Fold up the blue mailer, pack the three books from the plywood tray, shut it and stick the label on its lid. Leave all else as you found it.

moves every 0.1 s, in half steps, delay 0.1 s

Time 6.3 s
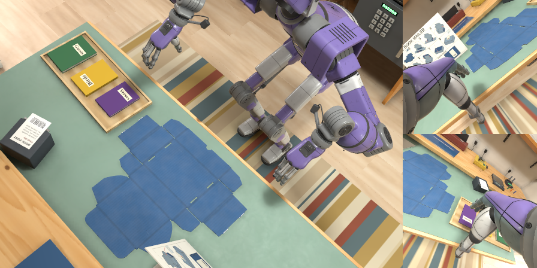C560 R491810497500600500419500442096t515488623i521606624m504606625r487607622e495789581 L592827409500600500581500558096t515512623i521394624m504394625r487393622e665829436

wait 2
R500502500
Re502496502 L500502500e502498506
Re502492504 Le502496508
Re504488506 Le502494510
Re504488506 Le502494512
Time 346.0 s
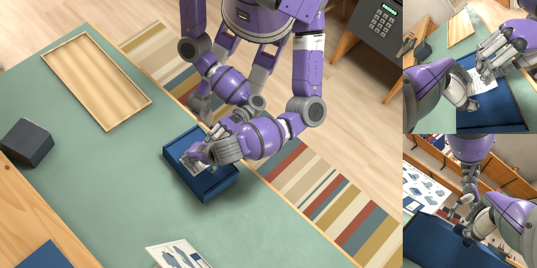C560 R533836426439547436468412466019t515527624i521561626m504561625r488562622e516816515 L525839414511599491580486441050t515487625i521423625m504420625r487419621e598794439

R512498510t500502500
R518496512t499504499m500501500 Li499491501
R524492516t499505499
R532486524t499506498 Li499491500
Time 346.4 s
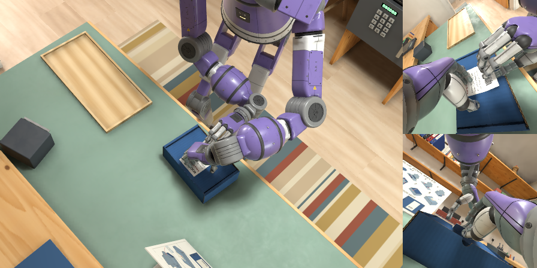C560 R534836428439547436468412466020t515526625i521561626m504561625r488562622e517816516 L525839414511599492579486441051t515487625i521422626m504420625r487419621e598794439

R538482528 Li498490500
R536476534t500507498e506504512
R530464540t501509498 Lm499496501
R510448546t501509498 Lm499495501
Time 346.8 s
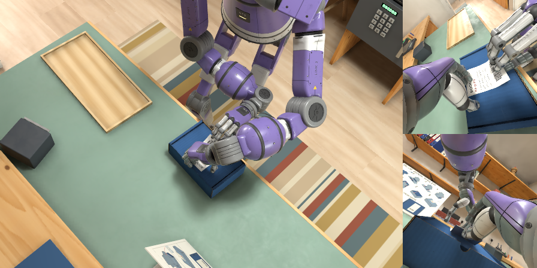C560 R540832433439546435468411466018t514529624i521561626m504562625r488562622e518817518 L525839414511599491579486441051t515487625i522420625m504421625r487419621e598794439

R480448548t500502500e462518540 Li498492500
R450460554e450524560
R430478560t500499501e446524582
R422488564
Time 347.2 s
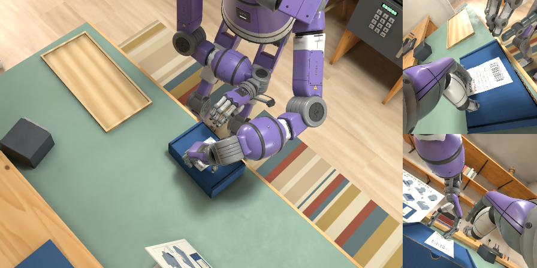C560 R535823445440548436468412465014t515533624i521561626m504562625r488562622e511821527 L525839414511599491579486441052t515487625i521420625m504420625r487419621e598794439

R420490566 Li498492501m500496502
R420492566
R426492560e428492556
R452494536 Lm500495502
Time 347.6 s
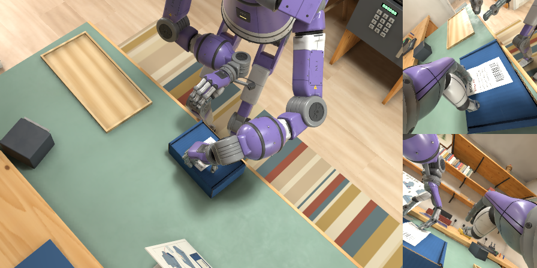C560 R519820460440547436468412465014t515532624i521561626m504562625r488562622e497823543 L525839414511599491579486441051t515487625i521420625m504420625r487419621e598794439

R482498510
R498502498
hold
hold
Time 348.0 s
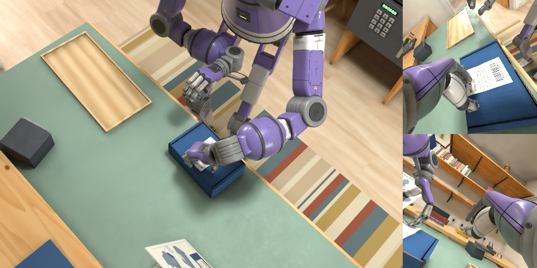C560 R515820463440547436468412466014t515532624i521561626m504562625r488562622e491822548 L525839414511599491579486441052t515487625i521420626m504420625r487419621e598794439

hold
hold
R498502494
Lm500494502
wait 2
L502502498
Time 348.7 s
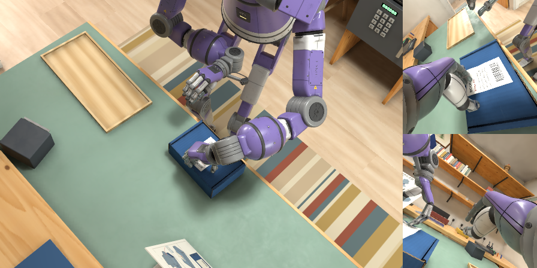C560 R515820463439547436468412466014t515532624i521561626m504562625r488562622e491822548 L525839414511599491579486441052t515487625i521420626m504420625r487419621e598794439

L502484504
L502484532498494496500i499496500
L508494558498490498500i501505500m500501499
L508516546i502507500m500504499
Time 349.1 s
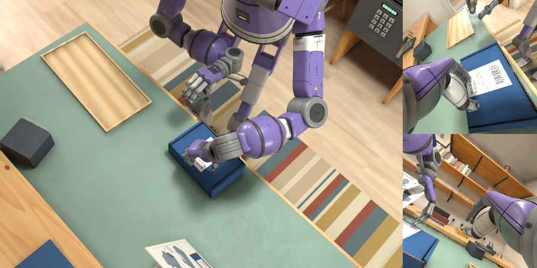C560 R514820462439547436468412465014t515532624i521561626m504562625r488562622e491822547 L526836417513599490580484442058t515487625i519412626m504415627r487419621e600794439

L502526516m500505499
L500508500i501503499m500503499
L504486496500500498500
L516484482i500501500
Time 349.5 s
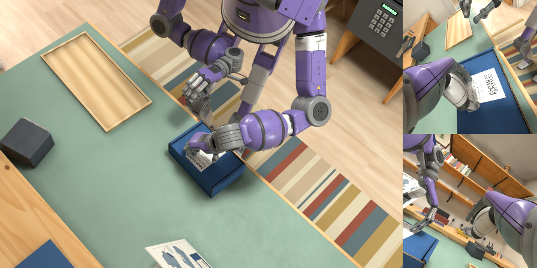C560 R515820463439547436468412466014t515532624i521561626m504562625r488562622e491822548 L527838423514599490582483445052t515487625i521419626m504419626r487419621e603796441

L528490468
L536500460
L534504462
L522518476
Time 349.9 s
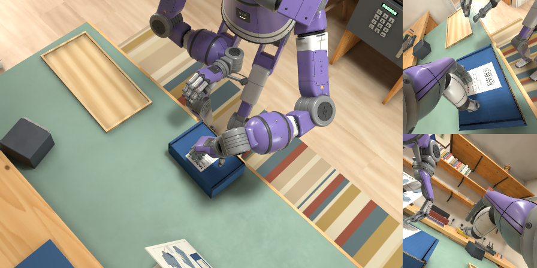C560 R515820463439547436468412466014t515532624i521561626m504562625r488562622e491822547 L532836417514598490582483445052t515487625i521420626m504419625r487419621e606794440

L506526492
L500506500
L504486502
L522482518i500499500
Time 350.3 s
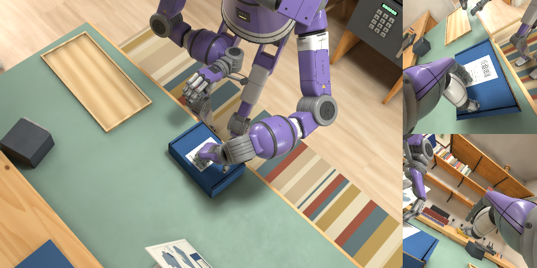C560 R515820463439547436468412466014t515532624i521561626m504562625r488562622e491822548 L534839414514599490582483445051t515487625i521421626m504420625r487419621e607794440

L542490536
L552500548
L550504546
R500500500 L530510528
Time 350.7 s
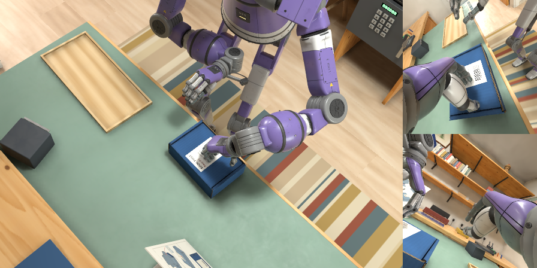C560 R515820463439547436468412466014t515532624i521561626m504562625r488562622e491822548 L542836420514598490582482445052t515487625i521420626m504420625r487419621e616793443

L512518510
L502524500
L500520498
L500498500
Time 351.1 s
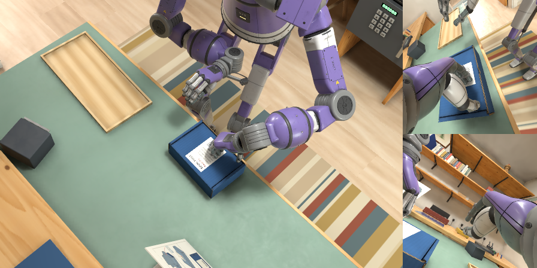C560 R515820463439547436468412466014t515532624i521561626m504562625r488562622e491822548 L546839424514599490582483445051t515487625i521420625m504420625r487419621e621794445

L498482502
L484480514
L472490530
L464498542
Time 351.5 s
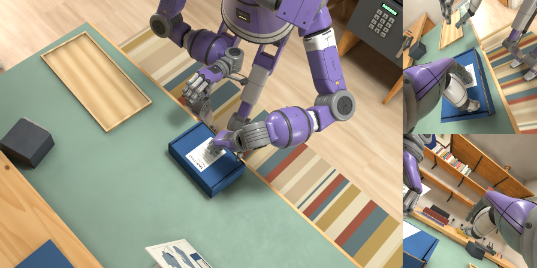C560 R515820463439547436468412465014t515532624i521561626m504562625r488562622e491822547 L544837425514599490582483445052t515487625i521420626m504420625r487419621e621794445

L466500538
L478510524
L494520508
L500524502
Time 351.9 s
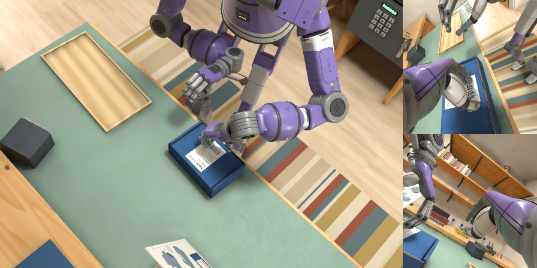C560 R515820463439547436468412466014t515532624i521561626m504562625r488562622e491822548 L538837432515598490582482445052t515487625i521420626m504420625r487419621e617796445

L500522500
L500518498
hold
Li499496501m500497501
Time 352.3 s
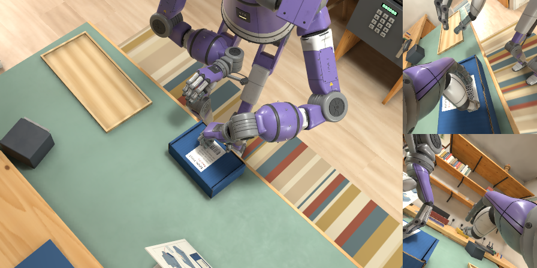C560 R515820463439547436468412466014t515532624i521561626m504562625r488562622e491822548 L537839433513599491582484445049t515487625i522422625m504422624r487419621e617797446

Lm500496501
Rt500497500i500503499m500503500r500503500 L504512498i499495501
Rt500492500i500508499m500508500r500508500 L504492498i499494501m500495502
Rt500486500i500514500m500513500r500513500 L506470496
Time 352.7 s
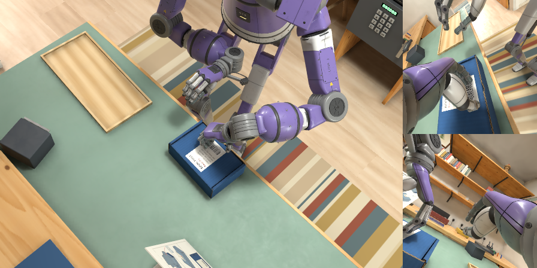C560 R515820463439547436468412466017t515531624i521562625m504563625r488564622e491822548 L538839433513599491582484445050t515487625i521422625m504421625r487419621e617797446

Rt500484500i500516500m500516500r500515500 L514454486i500498500
Rr500511500 L528452476i500502499m500501499
L546460460m500502499
L560464446
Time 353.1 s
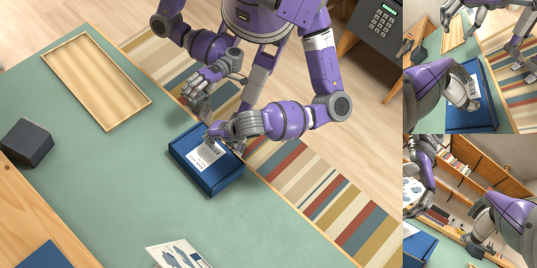C560 R515820463439547436468412466049t515515624i521579625m504580625r488579622e491822548 L542831429514599490582483445053t515486625i521419625m504418626r487419621e619794444

L568468438
L570470440
L570470442
L568468440
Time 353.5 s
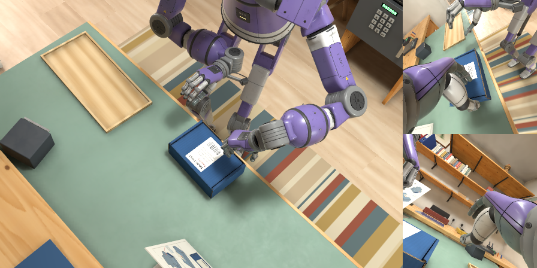C560 R515820463439547436468412466052t515514624i521580625m504581625r488580622e491822548 L556824416514599490582483445052t515487625i521419625m504419625r487419621e627786442

L568468440
L564472444
L540482466
L514494488
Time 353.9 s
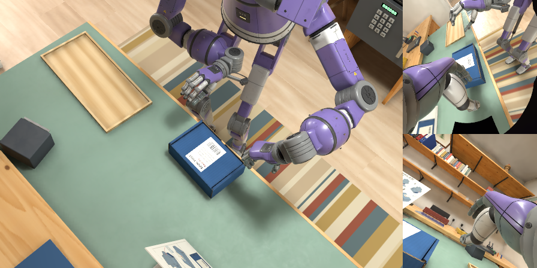C560 R515820463439547436468412466052t515514624i521580625m504581625r488580622e491822548 L570817404514599490582483445052t515487625i521419625m504419625r487419621e632780441

hold
hold
hold
hold
R502500502
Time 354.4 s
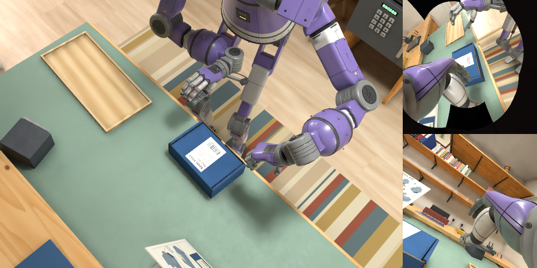C560 R515820463439547436468412466052t515514624i521580625m504581625r488580622e491822548 L571817403514598490582483445052t515487625i521419625m504419625r487419621e632779441

R502498504
hold
R500500500
hold
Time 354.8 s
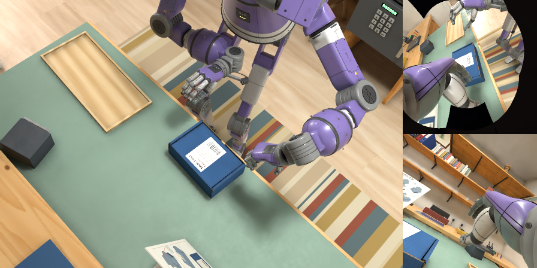C560 R515819463439547436468412466052t515514624i521580625m504581625r488580622e491822548 L570817404514598490582482445052t515487625i521419625m504419625r487419621e632779441

hold
hold
hold
hold
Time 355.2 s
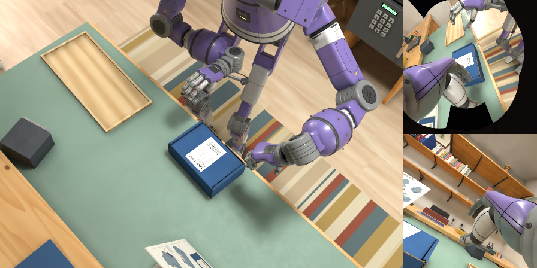C560 R515820463439547436468412466052t515514624i521580625m504581625r488580622e491822548 L570817404514598490582483445052t515487625i521419625m504419625r487419621e632779441

hold
hold
hold
hold
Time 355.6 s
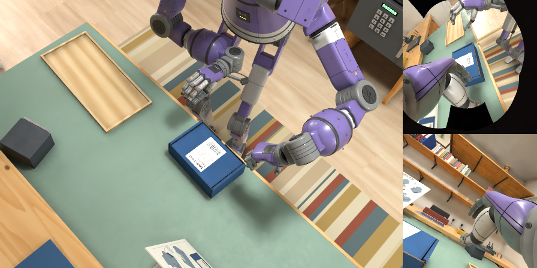C560 R515820463439547436468412466052t515514624i521580625m504581625r488580622e491822548 L570817404514598490582483445052t515487625i521419625m504419625r487419621e632779441

done
